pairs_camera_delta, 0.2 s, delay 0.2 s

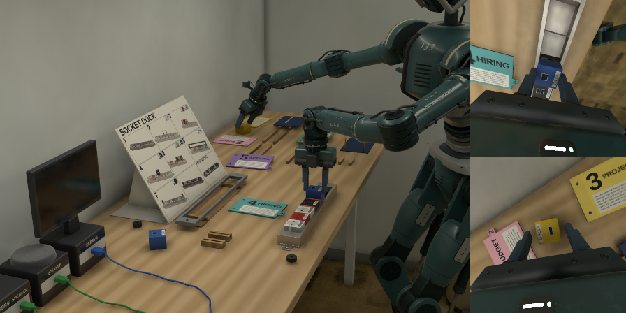R 38 -135 2614, -37 70 61, 66 -26 71, 66. L 232 90 1862, 3 95 32, 93 9 -36, 43. Base. Camera 757, -2 -95 -32

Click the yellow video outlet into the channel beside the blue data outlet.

R: position x=+0 y=+0 z=+0 grip=-40 | L: position x=+0 y=+3 z=+1 grip=-10 | base forward=+0 left=+0 turn_left=+0.0
